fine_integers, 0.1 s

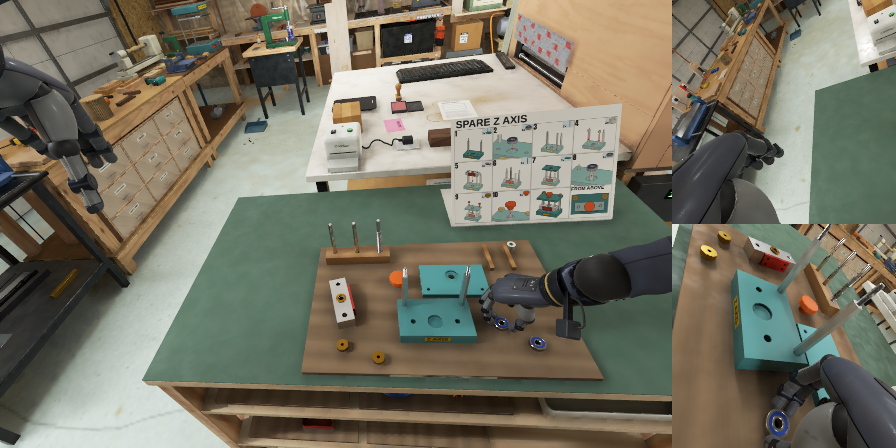R 397 -303 26, 0 0 -100, 91 41 0, 24, tips 15 26 124, 24 65 125, 6 65 125, -10 40 64, -22 39 58. L 584 221 497, 0 0 -100, -100 0 0, 96, tips 15 12 123, 21 -106 124, 4 -106 125, -13 -107 122, -28 -104 102. Base. Camera 188 97 646, 72 -26 -64, -44 -89 -13
39731,-30332,2644,-17052,-26371,11,2423,1508,2559,12392,2365,6463,12518,608,6502,12510,-1002,4011,6431,-2156,3915,5804,58356,22145,49700,22212,-22210,1,9600,1509,1200,12309,2107,-10565,12424,401,-10619,12530,-1251,-10691,12154,-2811,-10437,10222,0,0,0

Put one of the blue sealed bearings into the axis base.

39755,-30314,2645,-17051,-26375,1,923,1588,3315,12240,2344,6123,12443,608,6152,12411,-1002,4010,6144,-2045,3962,5546,58363,22144,49697,22213,-22209,3,9600,1509,1200,12309,2107,-10565,12424,401,-10619,12530,-1252,-10691,12154,-2811,-10438,10222,8,-1,3
